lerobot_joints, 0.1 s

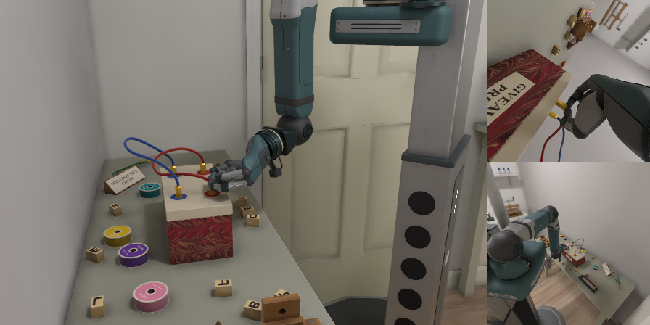R joints -78 83 100 -80 -83, 212 565 936, 74 62 -24, -65 76 -4, 0, tips 16 37 107, 19 52 108, 7 45 63. Torso joints 870. Base. Camera -279 1175 1241, 52 -79 -32, -84 -55 -2
{"j1.pos": -78.0, "j2.pos": 82.6, "j3.pos": 100.2, "j4.pos": -80.4, "j5.pos": -83.3, "grip.pos": 0, "thumb_x.pos": 16.0, "thumb_y.pos": 37.0, "thumb_z.pos": 106.5, "index_x.pos": 19.1, "index_y.pos": 51.8, "index_z.pos": 107.9, "middle_x.pos": 6.8, "middle_y.pos": 44.6, "middle_z.pos": 62.9, "t1.pos": 870.1, "forward.pos": 0.0, "left.pos": 0.0, "turn_left.pos": 0.0}

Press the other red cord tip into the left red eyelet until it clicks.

{"j1.pos": -78.0, "j2.pos": 83.5, "j3.pos": 99.7, "j4.pos": -80.4, "j5.pos": -83.5, "grip.pos": 0, "thumb_x.pos": 19.7, "thumb_y.pos": 53.3, "thumb_z.pos": 96.3, "index_x.pos": 22.5, "index_y.pos": 36.7, "index_z.pos": 96.9, "middle_x.pos": 6.8, "middle_y.pos": 44.4, "middle_z.pos": 63.0, "t1.pos": 869.1, "forward.pos": 0.1, "left.pos": 0.0, "turn_left.pos": 0.0}
